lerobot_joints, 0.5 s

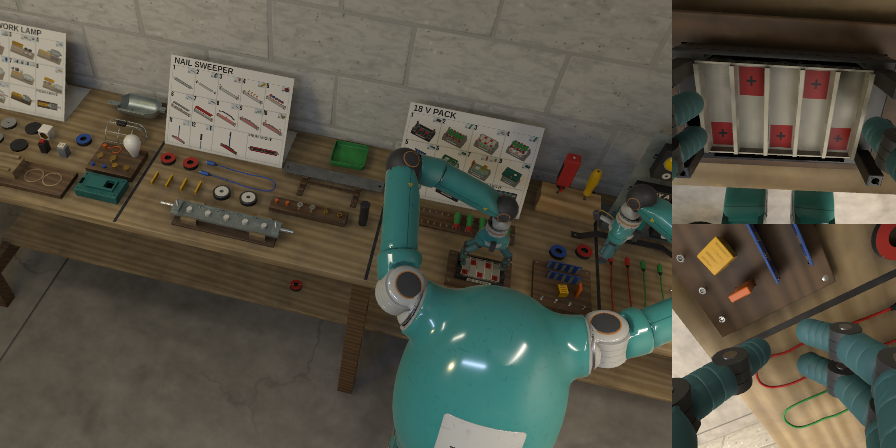R joints 99 89 -63 115 -73 96 -105, 424 -300 167, 0 0 -100, 91 -41 0, 15, tips 0 -17 145, 12 16 147, -12 16 147. L joints 125 43 -97 112 -76 69 1, 389 12 64, 0 0 -100, 1 -100 0, 96, tips 0 57 146, 12 -55 147, -12 -56 146. Torso joints 439. Base. Camera -785 262 1485, 64 11 -76, 23 -97 6
{"right_j1.pos": 99.4, "right_j2.pos": 89.3, "right_j3.pos": -63.0, "right_j4.pos": 115.2, "right_j5.pos": -73.4, "right_j6.pos": 95.9, "right_j7.pos": -104.8, "right_grip.pos": 12, "right_thumb_x.pos": 0.0, "right_thumb_y.pos": -16.8, "right_thumb_z.pos": 145.4, "right_index_x.pos": 11.5, "right_index_y.pos": 15.5, "right_index_z.pos": 146.7, "right_middle_x.pos": -11.5, "right_middle_y.pos": 15.5, "right_middle_z.pos": 146.7, "left_j1.pos": 124.5, "left_j2.pos": 42.9, "left_j3.pos": -96.8, "left_j4.pos": 112.3, "left_j5.pos": -75.7, "left_j6.pos": 68.5, "left_j7.pos": 0.8, "left_grip.pos": 76, "left_thumb_x.pos": 0.0, "left_thumb_y.pos": 57.2, "left_thumb_z.pos": 145.5, "left_index_x.pos": 11.5, "left_index_y.pos": -55.4, "left_index_z.pos": 146.9, "left_middle_x.pos": -11.5, "left_middle_y.pos": -55.5, "left_middle_z.pos": 146.5, "t1.pos": 438.6, "forward.pos": 0.0, "left.pos": 0.0, "turn_left.pos": 0.0}

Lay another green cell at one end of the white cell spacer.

{"right_j1.pos": 99.4, "right_j2.pos": 89.3, "right_j3.pos": -63.0, "right_j4.pos": 115.1, "right_j5.pos": -73.4, "right_j6.pos": 95.9, "right_j7.pos": -104.8, "right_grip.pos": 12, "right_thumb_x.pos": 0.0, "right_thumb_y.pos": -17.2, "right_thumb_z.pos": 145.4, "right_index_x.pos": 11.5, "right_index_y.pos": 15.4, "right_index_z.pos": 146.8, "right_middle_x.pos": -11.5, "right_middle_y.pos": 15.4, "right_middle_z.pos": 146.8, "left_j1.pos": 125.1, "left_j2.pos": 43.2, "left_j3.pos": -96.2, "left_j4.pos": 112.9, "left_j5.pos": -75.0, "left_j6.pos": 69.1, "left_j7.pos": 1.2, "left_grip.pos": 76, "left_thumb_x.pos": 0.0, "left_thumb_y.pos": 56.2, "left_thumb_z.pos": 145.5, "left_index_x.pos": 11.5, "left_index_y.pos": -54.9, "left_index_z.pos": 146.8, "left_middle_x.pos": -11.5, "left_middle_y.pos": -55.9, "left_middle_z.pos": 146.4, "t1.pos": 438.5, "forward.pos": 0.0, "left.pos": 0.1, "turn_left.pos": 0.0}
